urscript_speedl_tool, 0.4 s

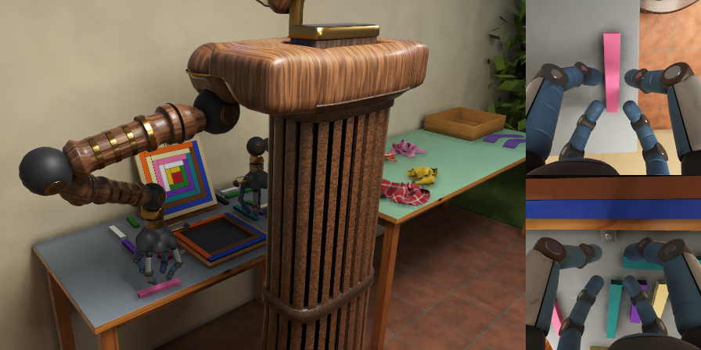R -14 852 1775, 2 100 -6, 9 6 99, 48, tips 0 -34 179, 34 0 179, 0 33 179, -33 0 178. L -332 853 1279, 0 100 0, 99 0 -17, 47, tips 0 34 179, 34 0 179, 0 -33 179, -34 0 179. Base. Camera 1715, 1 36 93, 100 -1 0

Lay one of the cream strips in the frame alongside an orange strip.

speedl(in_tool([-0.066, 0.227, -0.011, -0.03, 0.08, 0.02]), a=5) # right
rq_move(193) # right
set_thumb([0.000, 0.000, 0.000]) # right
set_index([0.000, 0.000, 0.000]) # right
set_middle([0.000, 0.000, 0.000]) # right
set_ring([0.000, 0.000, 0.000]) # right
speedl(in_tool([0.000, 0.000, 0.000, 0.00, 0.00, 0.00]), a=5) # left
rq_move(193) # left
set_thumb([0.000, 0.000, 0.000]) # left
set_index([0.000, 0.000, 0.000]) # left
set_middle([0.000, 0.000, 0.000]) # left
set_ring([0.000, 0.000, 0.000]) # left
set_base([0.000, 0.000, 0.000])
